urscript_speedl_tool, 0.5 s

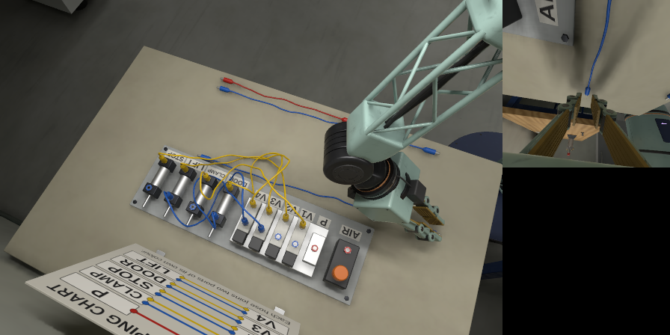R 352 792 161, 66 71 -25, 35 0 94, 27. Camera 839, -7 92 37, 100 8 0

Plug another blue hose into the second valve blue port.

speedl(in_tool([0.023, 0.001, 0.022, 0.00, 0.00, 0.00]), a=5)
rq_move(227)
